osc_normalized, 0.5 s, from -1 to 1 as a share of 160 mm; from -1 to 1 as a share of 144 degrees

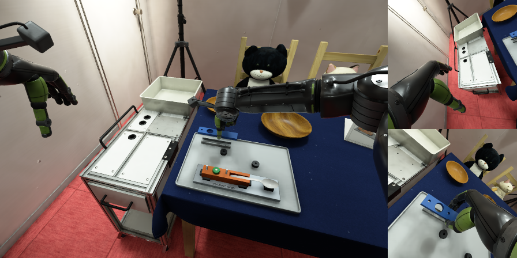R 610 -171 76, 1 1 -100, 93 -36 0, 29, tips 15 24 124, 23 68 125, 7 67 125, -10 41 57, -21 41 52. L 461 243 295, 0 0 -100, -100 0 0, 96, tips 15 12 123, 21 -106 124, 4 -106 125, -13 -107 122, -28 -104 102. Base. Camera 108 -9 517, 77 -9 -63, -12 -99 0

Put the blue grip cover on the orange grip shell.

[-0.768, 0.046, 0.129, 0.000, 0.000, 0.000, 0.71, 0.000, 0.000, 0.000, 0.000, 0.000, 0.000, 0.000, 0.000, 0.000, 0.000, 0.010, -0.005, -0.003, 0.006, -0.005, -0.003, 0.000, 0.001, 0.000, 0.000, 0.000, -1.00, 0.000, 0.000, 0.000, 0.000, 0.000, 0.000, 0.000, 0.000, 0.000, 0.000, 0.000, 0.000, 0.000, 0.000, 0.000, 0.000, 0.000, 0.000]
